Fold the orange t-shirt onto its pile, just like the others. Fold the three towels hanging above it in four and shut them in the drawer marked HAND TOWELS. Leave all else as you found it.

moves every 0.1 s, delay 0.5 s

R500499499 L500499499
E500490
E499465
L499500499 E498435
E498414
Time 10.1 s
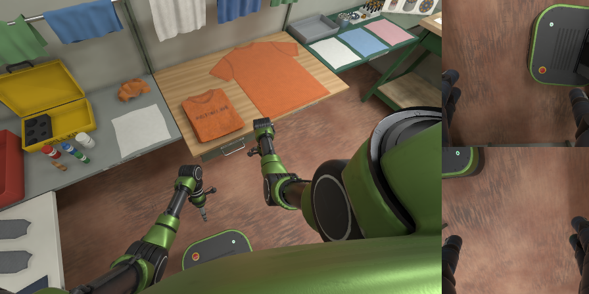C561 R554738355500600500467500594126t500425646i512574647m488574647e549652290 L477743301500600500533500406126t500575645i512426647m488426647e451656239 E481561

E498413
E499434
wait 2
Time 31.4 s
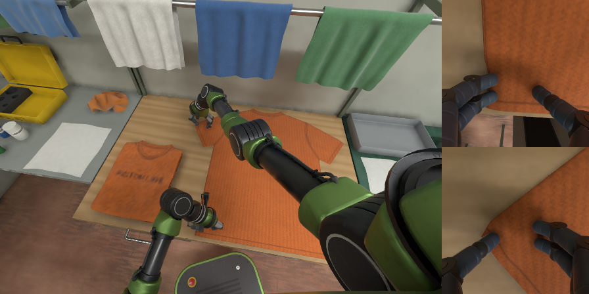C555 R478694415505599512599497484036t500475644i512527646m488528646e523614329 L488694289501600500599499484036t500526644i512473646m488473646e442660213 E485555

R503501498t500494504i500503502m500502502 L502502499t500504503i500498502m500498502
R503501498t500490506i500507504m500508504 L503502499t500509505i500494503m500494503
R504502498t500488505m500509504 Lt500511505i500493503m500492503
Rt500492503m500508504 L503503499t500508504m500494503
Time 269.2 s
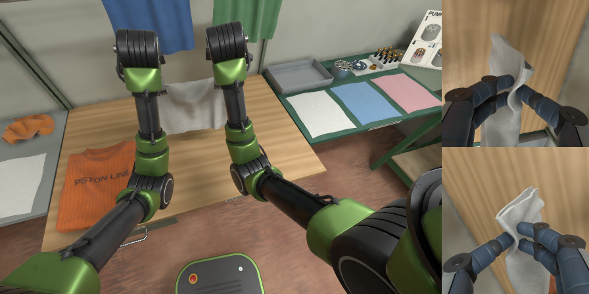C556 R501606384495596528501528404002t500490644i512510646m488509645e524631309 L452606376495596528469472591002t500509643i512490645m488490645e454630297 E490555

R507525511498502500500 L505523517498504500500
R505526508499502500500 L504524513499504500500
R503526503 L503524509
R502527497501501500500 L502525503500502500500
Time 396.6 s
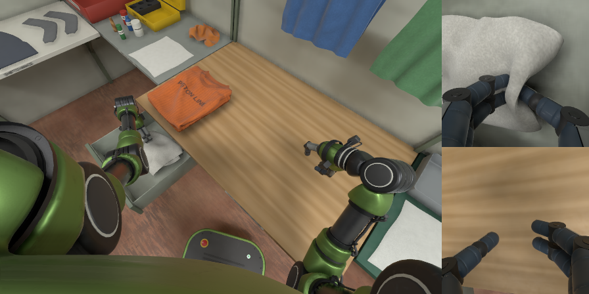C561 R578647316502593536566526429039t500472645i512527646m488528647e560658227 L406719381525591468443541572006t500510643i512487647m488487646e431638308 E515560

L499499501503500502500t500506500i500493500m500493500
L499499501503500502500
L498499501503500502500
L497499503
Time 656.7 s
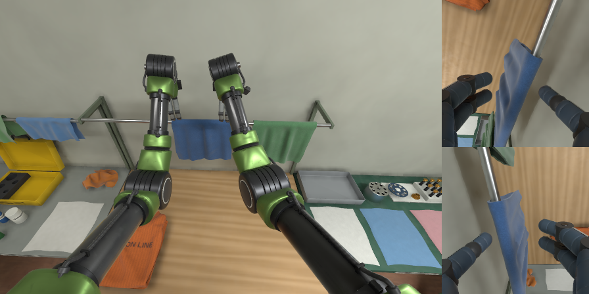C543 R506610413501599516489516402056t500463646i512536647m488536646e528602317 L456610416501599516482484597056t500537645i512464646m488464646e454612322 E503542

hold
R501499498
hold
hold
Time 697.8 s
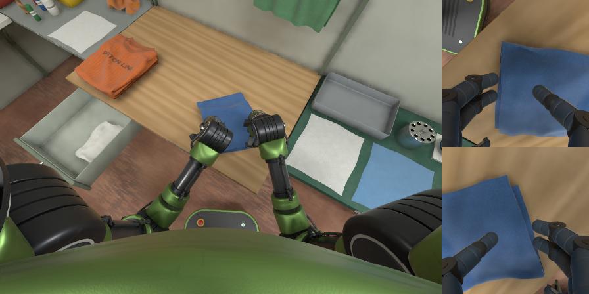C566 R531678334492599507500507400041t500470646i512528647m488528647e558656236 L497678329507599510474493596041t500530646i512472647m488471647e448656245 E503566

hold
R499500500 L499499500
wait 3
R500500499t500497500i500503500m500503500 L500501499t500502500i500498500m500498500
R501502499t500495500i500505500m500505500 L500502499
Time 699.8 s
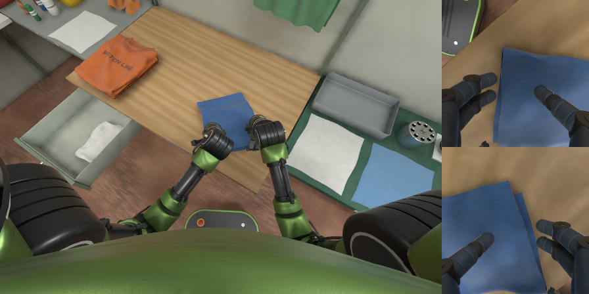C566 R533686335491599509502510400050t500466646i512533647m488533647e559656232 L497686328505599512472490596044t500531646i512470647m488470647e445656242 E503566

R500505499 L500506499
hold
hold
hold
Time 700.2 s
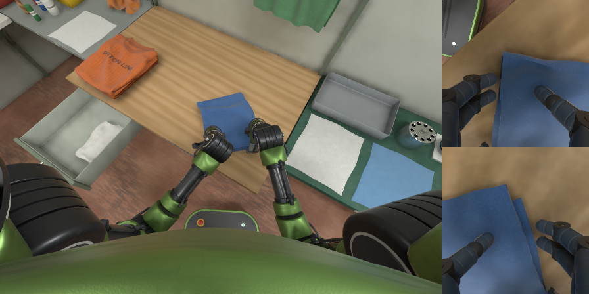C566 R533692335491599510502510400050t500466646i512533647m488533647e560656230 L497692328505599512472490596044t500531646i512470647m488470647e444656241 E503566

hold
R500501500 L500500499
R499502500501500500500 L500501500501500500500
R499502500 L500502500
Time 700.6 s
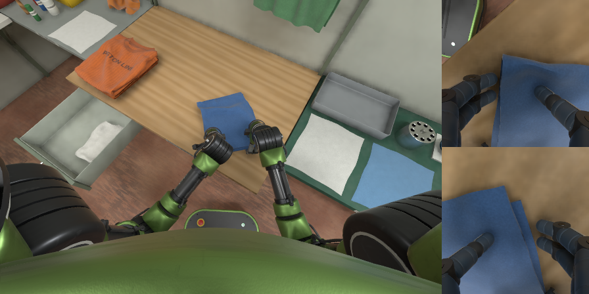C566 R533694335491599510502510401050t500466646i512533647m488533647e560656230 L497694328505599512472490596044t500531646i512470647m488470647e444656240 E503566

R499502499 L500502500
R500502499
Li500499500
Ri500501500
R500502500t500501500i500499500m500499500 Lt500499500i500501500m500501500
Rt500505499i500497500m500496499 Lt500495499i500503500m500503500
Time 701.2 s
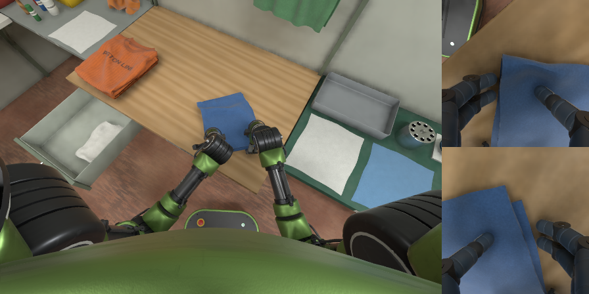C566 R533694335491599510502511401050t500466646i512533647m488533647e560656230 L497694328505599513472489595044t500531646i512470647m488470647e444656240 E503566

R500502501t500509498i500494499m500493498 L499501501t500491498i500506499m500506499
R500502502t500514496i500489498m500489497 L499501502t500486496i500511498m500511498
R500501503501500500500t500519494i500483496m500485496 L499501502501500500500t500483494i500515496m500514496
R500500503t500517495i500485497m500486497 L499501502t500485495i500513497m500513496
R500500502502500500500t500512497i500488498m500489498 L499501501502500501500t500490498i500509499m500509498
R499500501t500505500i500494500m500494500 L499500501t500497500m500504500
R499501501502500500500t500501502i500497501m500498501 L500500501502500501500t500500502i500502501m500502501
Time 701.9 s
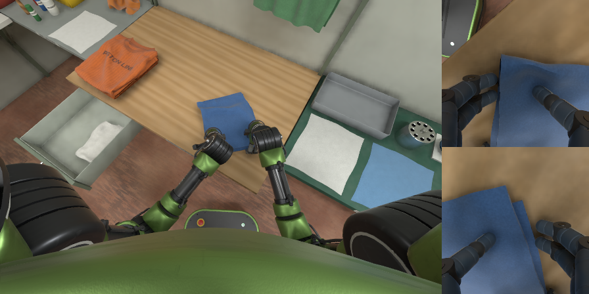C566 R533694335491599510502510401047t500468645i512533646m488531647e560656230 L497694328505599513472489596041t500529645i512470646m488471647e444656241 E503566

R499502502503500500500t500498503i500500502m500500502 L499501502502500500500t500501502i500501501m500500501
R500503502i500501502 L499501502502500500500t500501502
R500503502503500500500t500497502 L499501502503500501500m500501501
R500502502503500500500t500499501i500500501 L499501502503500501500i500501500
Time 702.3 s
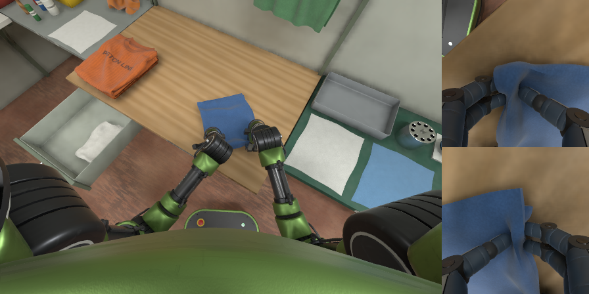C566 R533695336491599511502511401012t500487640i512516643m488516643e560656230 L497695329505599513472489595010t500512640i512485643m488485643e444656240 E503566

R500502502503500500500 L499502502503500501500t500497499i500504499m500504499
R500502503504500500500t500501500i500498500m500497500 L499502502503500501500t500495499i500505499m500506499
R500502503504500500500t500506498i500494499m500493499 L499502502504500501500t500490496i500509497m500509497
R500502503504500500500t500511495i500491497m500490497 L499501502504500501500t500489495i500509497m500510496
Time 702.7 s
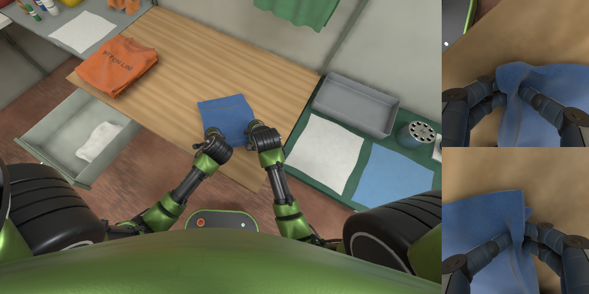C566 R533695338491599514502514401009t500488642i512513644m488514645e560656230 L497695330504599516473486595009t500512642i512486645m488486644e443656240 E503566

R500502502504500500500t500512495i500490497m500489496 L499501502504500501500t500488495i500510497m500510496
R501501502505500500500t500512495i500491497 L499501502505500501500i500510497
R501501502505500500500m500490496 L499502501505500502500m500510497
R501502502505500500500i500491497 L499502501505500502500t500488495
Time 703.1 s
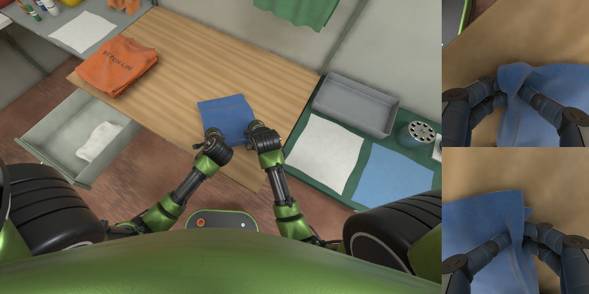C566 R533695339491598518502518402009t500488643i512513644m488514645e560656229 L497695331503598520473482594007t500511643i512488644m488487645e443656240 E503566

R500502502505500500500 L499502501505500502500i500510497
R500502502506500500500 L499501501505500501500m500510496
Rt500512495 L499502501504500501500t500487494m500511496
Rm500489497 Li500510496
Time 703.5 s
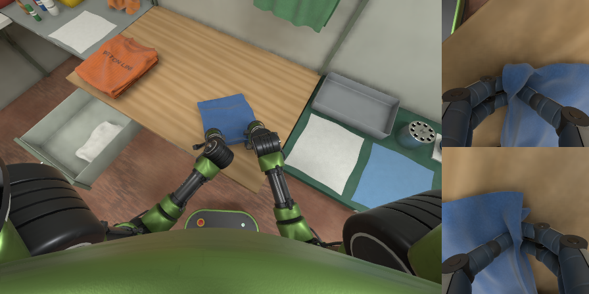C566 R533695340491597523502523403003t500490642i512510644m488511644e561655227 L496695332502597525473477593004t500510642i512489644m488489644e442656239 E503566

hold
Ri500491497
Rt500513494m500489496
hold
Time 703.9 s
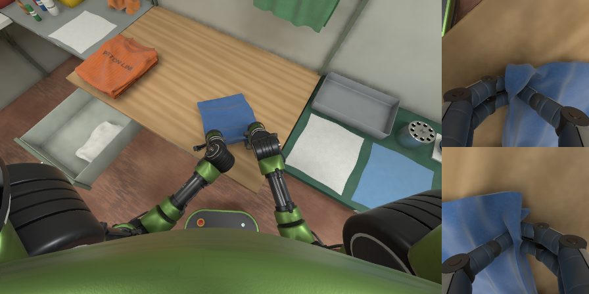C566 R532695341491596528502528404003t500490642i512509644m488511644e562655225 L496695333500595530474471592003t500510643i512490644m488489645e441656238 E503566

hold
R501500501 L499500500
R500498502499500500500 L498498501499500500500
R500495503 L499495502
R499491503498500500500i500490496 L499490503498500499500
R499486503497500500500 L499486504497500499500
R499482504497500500500 L499482504497500499500
R498480505497500500500 L499481505497500499500
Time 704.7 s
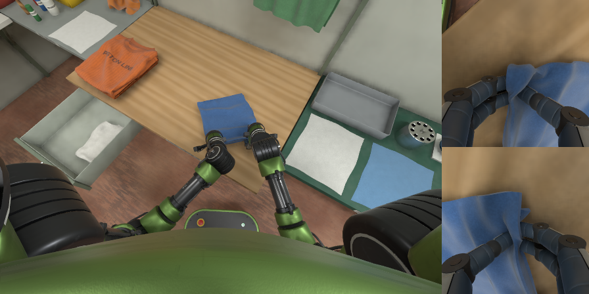C566 R532695341491595531502531405003t500490643i512509644m488510645e562655224 L496695333500595533474468591003t500510643i512490644m488490645e441656238 E503566

R498480505496500500500 L499480505497500499500i500510496
R498480505496501500500 L500480505496500499500
R498480505496501500500 L500481505496500499500
R498483503 L500483504497500499500
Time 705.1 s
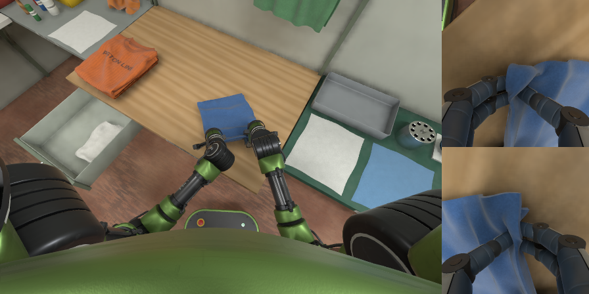C566 R532694341491595529502529404002t500490643i512509644m488510645e561655226 L496693334500595531474470592003t500510643i512490645m488490645e442656239 E503566

R498486503497500500500 L500486503498500499500
R498490502 L500490502t500487494
R498493501 L500493501499500500500
R499496500
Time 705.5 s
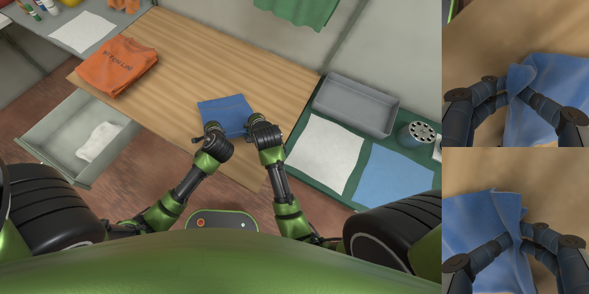C566 R532686343491597524502524403002t500490643i512509644m488510645e560656232 L496686336502597526473475593003t500510643i512490645m488490645e445656241 E503566

hold
hold
hold
R500498500 L500498501
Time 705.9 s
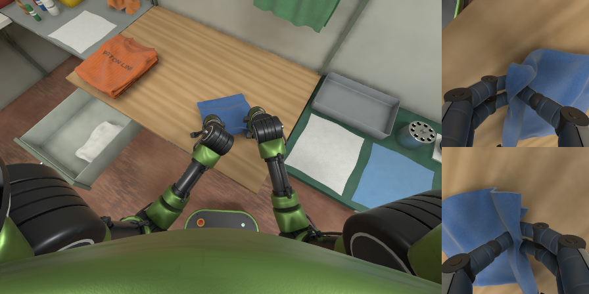C566 R531681345491597521501521402002t500490643i512509645m488511645e558656237 L496681337503597523473479594003t500510643i512490645m488489645e447656244 E503566

R499496502 L499496503
R499492506 L499492507
R498488510500501499500 L498488511499501499500
R498483514499501499500 L498483515
R497479517 L498478519499502499500
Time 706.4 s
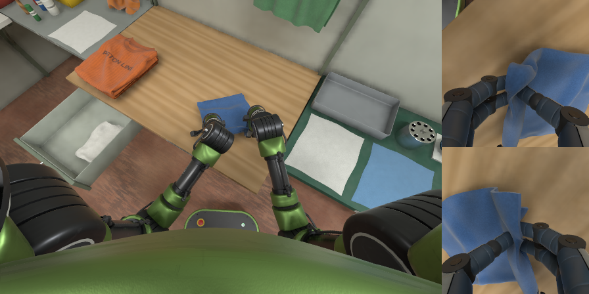C566 R531680345491597520501521402002t500490643i512509645m488511645e558656237 L496680337503597522473479594003t500510643i512490645m488489645e448656245 E503566

R497473519499502500500 L497474523500502500500
R497469521 L497469525500502500500
R498466521500502500500 L498467524500502500500
R498465519500502500500 L498465522500502500500
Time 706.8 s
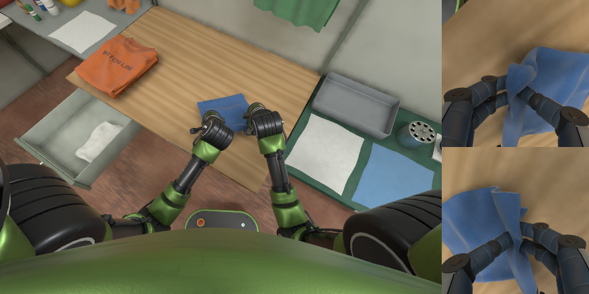C566 R530678347491597520501521402002t500490643i512509645m488511645e557656240 L496678340503598522473479594003t500510643i512490645m488489645e449656247 E503566

R498465515500502500500 L499464519500502500500
R498464512500502500500 L499463515500502500500
R499463508500502500500 L499463510500502500500t500487494
R499462505500503500500 L499463506500502500500
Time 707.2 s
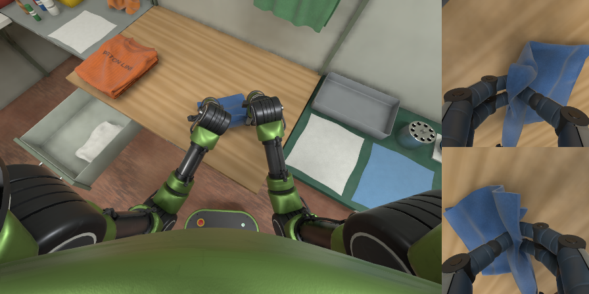C566 R530671353492598519500519402002t500490643i512509645m488511645e554655250 L495671346504598521475481595003t500510643i512490645m488489645e454655254 E503566

R500462501 L499463502500502500500
R500462499500502500500 L500462500500502500500i500511496
R501462498500502500500 L500462499501502500500
R501461497500502500500 L501461498501502500500
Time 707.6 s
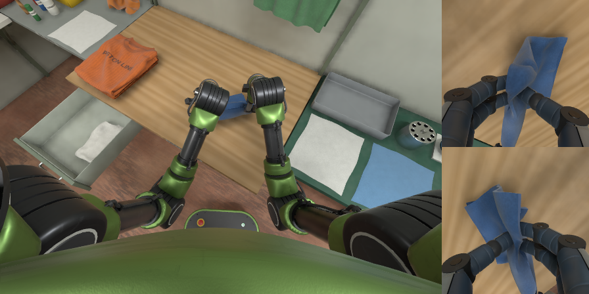C566 R529657360492598519497519402002t500490643i512509645m488511645e551653262 L494657355505598520478481596003t500510643i512490645m488489645e459653264 E503566

R501460497501502500500 L501460498501502500500m500511496
R502460496501502499500 L502460497501502500500
R503460495501502499500 L503460496501502500500
R504461493501502500500 L504461496501502501500t500486494
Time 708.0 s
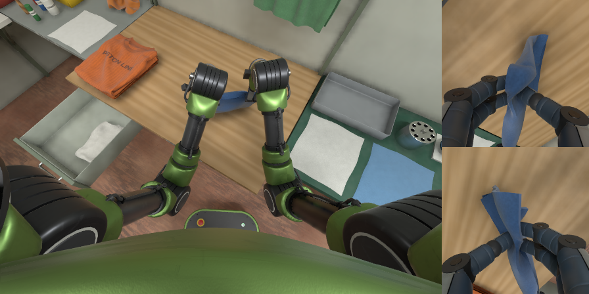C566 R529644361493598520494519402002t500490643i512509645m488511645e549650271 L494644357505598520480481596003t500509643i512490645m488489645e463650272 E503566

R504463492501502500500 L504463496501502501500
R505467492501502500500 L504467495
R504473493 L504473495501501500500m500512495
R504478494501501500500 L504479496i500512495
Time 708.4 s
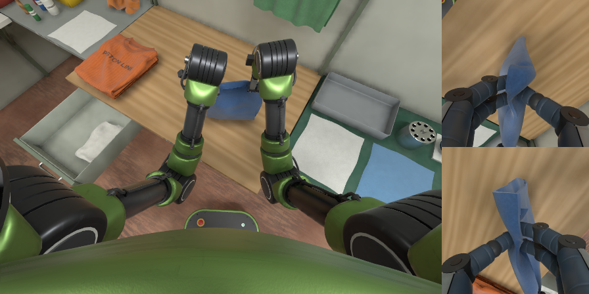C566 R529630361493598521492520402002t500490643i512509645m488510645e546646279 L495630356506597522483480596002t500510643i512490645m488490645e468646280 E503566

R502484495 L503485497
R502490496 L502490497500501500500t500486493
R501494497 L500494498
R500497498
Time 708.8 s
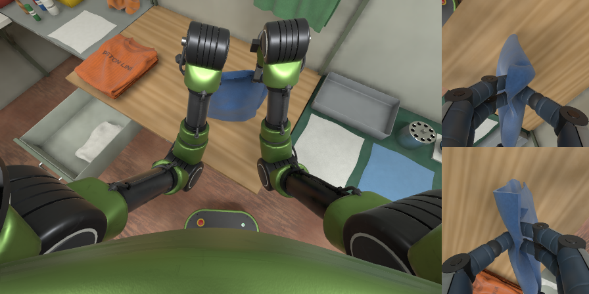C566 R531617358494597522489522403002t500490643i512509645m488510645e544641287 L496617355506597523485478596002t500509643i512490645m488490645e474641288 E503566

hold
hold
hold
hold
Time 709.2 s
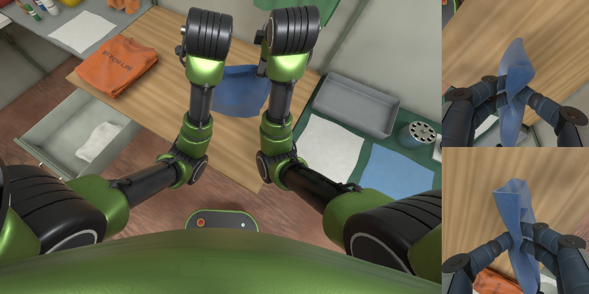C566 R532611357494597523489522403002t500490643i512509645m488510645e543638291 L497611354506597523486478596002t500509643i512490645m488490645e477638292 E503566

hold
hold
hold
B501501502
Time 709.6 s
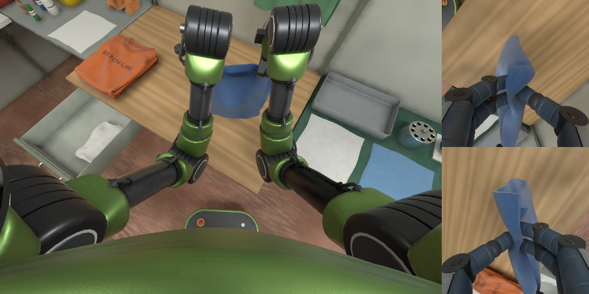C566 R532610357494597523489522403002t500490643i512509645m488510645e543638292 L497610354506597523486478597002t500509643i512490645m488490645e477637292 E503566

B505503508
B511507518
B517512529
B522516539
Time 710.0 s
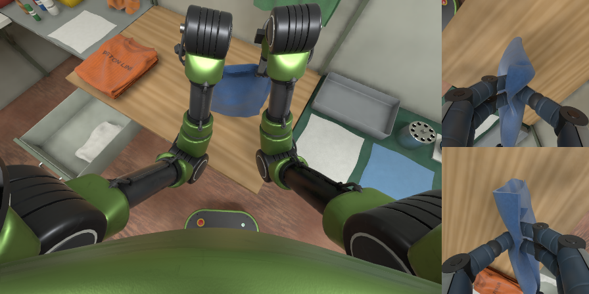C566 R532610357494597523489522403002t500490643i512509645m488510645e543638292 L497610354506597523486478597002t500509643i512490645m488490645e477637292 E503566

B527519548
B531523556
B535526562
B538528568
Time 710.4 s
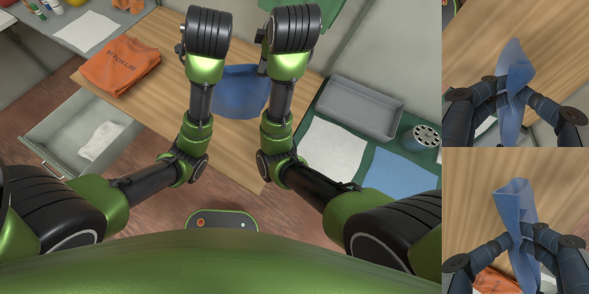C566 R532610357494597523489523403002t500490643i512509645m488510645e542638293 L497610355506597523486478596002t500509643i512490645m488490645e476637293 E503566

B540530574
B542533578
B544534580
B544534580
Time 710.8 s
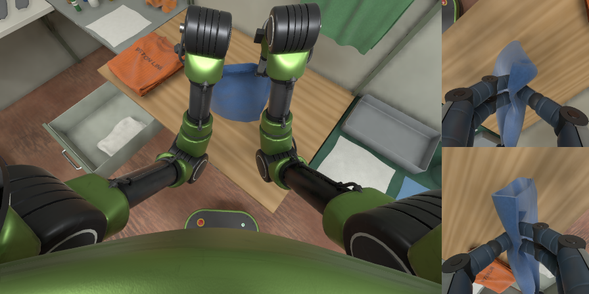C566 R532610357494597523489522403002t500490643i512509645m488510645e542638292 L497610355506597523486478597002t500509643i512490645m488490645e476637292 E503566

Rm500489496 B543533580
B542533578
L500498497 B541531574
Rt500513494 B538529569
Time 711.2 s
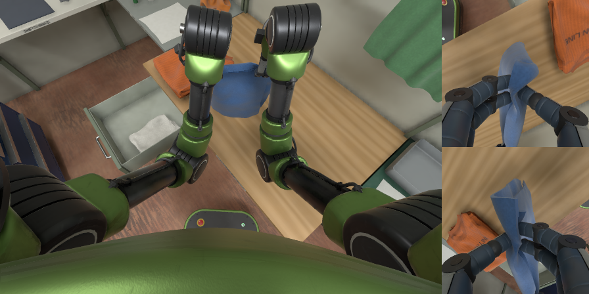C566 R532610357494597523489522403002t500491643i512509645m488510645e542638292 L497610354506597523486478597002t500509643i512490645m488490645e476637292 E503566

Rm500489495 B535526564
B532523557
Ri500489496 B527519549
B522516540
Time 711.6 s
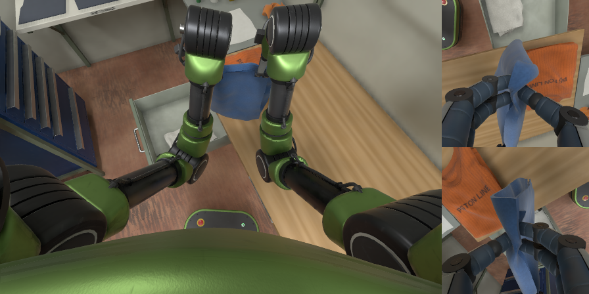C567 R532610356494597523489522403001t500491643i512509645m488509645e542638291 L497610354506597523486478597002t500509643i512491645m488490645e477637291 E503566

B517512530
B512508520
B505504510
hold
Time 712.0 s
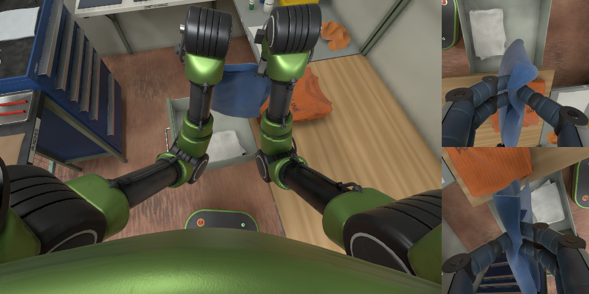C567 R532610356494597523489522403001t500491642i512509645m488509645e543638291 L497610354506597523486478597001t500509643i512491645m488491645e477637291 E503566

hold
hold
hold
hold
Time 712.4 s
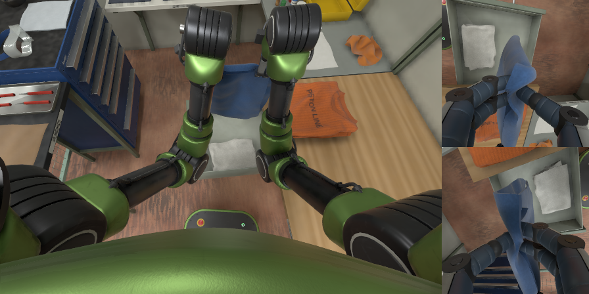C567 R532610356494597523489522403001t500491642i512509645m488509645e543638291 L498610354506597523486478597001t500509643i512491645m488491645e478637291 E503566

hold
hold
hold
hold
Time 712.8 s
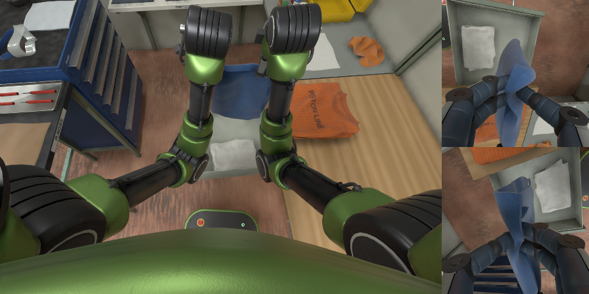C566 R532610356494597523489522403001t500491642i512509645m488509645e542638292 L497610354506597523486478597001t500509643i512491645m488491645e477637292 E503566

hold
hold
hold
hold
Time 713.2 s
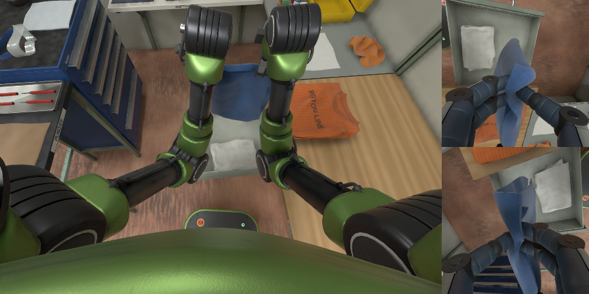C567 R532610357494597523488522403001t500491642i512509645m488509645e543638292 L497610354506597523486478597001t500509643i512491645m488491645e477637292 E503566

hold
hold
hold
hold
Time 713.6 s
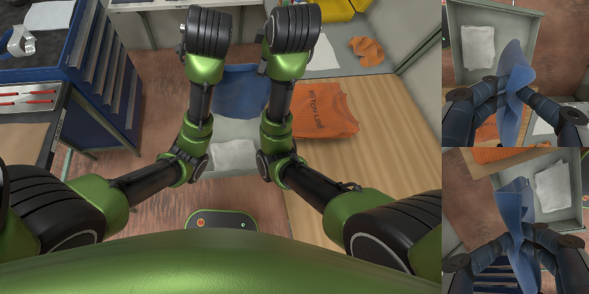C566 R532610357494597523489522403001t500491642i512509645m488509645e543638292 L497610354506597523486478597001t500509643i512491645m488491645e477637292 E503566

hold
hold
hold
hold
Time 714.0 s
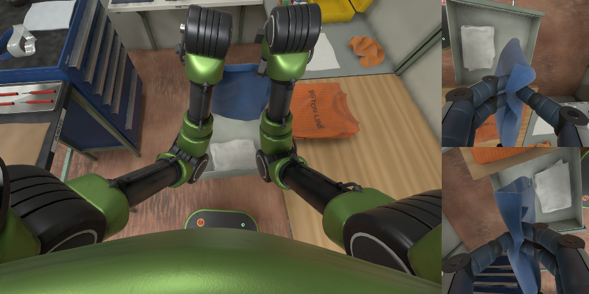C566 R532610357494597523489522403001t500491642i512509645m488509645e543638292 L497610354506597523486478597001t500509643i512491645m488491645e477637292 E503566

hold
hold
hold
hold
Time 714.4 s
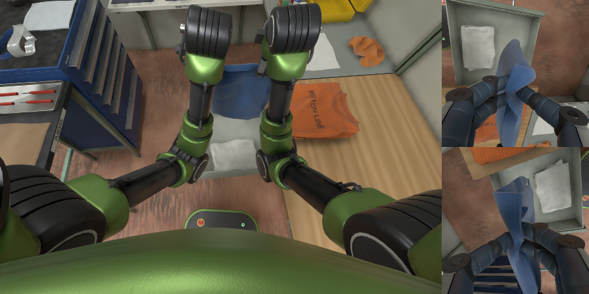C566 R532610357494597523489522403001t500491642i512509645m488509645e543638292 L497610354506597523486478597001t500509643i512491645m488491645e477637292 E503566

hold
hold
hold
hold
